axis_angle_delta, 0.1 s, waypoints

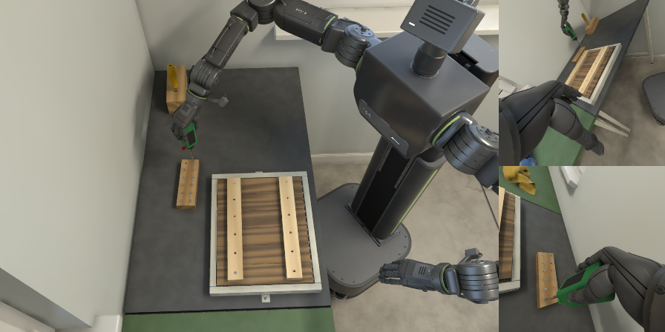R 561 -348 986, 3 -2 -100, 97 24 2, 36, tips 11 13 106, 21 62 109, 1 62 110, -14 61 105, -27 44 93. L 332 341 1018, 0 0 -100, -50 87 0, 81, tips 13 10 103, 18 -89 104, 3 -90 105, -11 -90 102, -24 -88 86. Base. Camera 808 406 1993, -28 -46 -84, -85 53 0

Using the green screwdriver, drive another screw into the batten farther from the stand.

right position: -0.1 0.1 -0.7; rotation: -0.22 0.28 -0.94 0.5; gripper: 2.1; thumb: -0.3 1.9 -0.4; index: -0.1 -0.4 0.0; middle: 0.1 -0.9 -0.2; ring: 0.3 -1.2 -0.3; little: 0.3 0.0 0.0
left position: -0.1 0.1 0.0; rotation: 0.48 0.39 0.79 0.4
base: 0.0 0.1 0.0
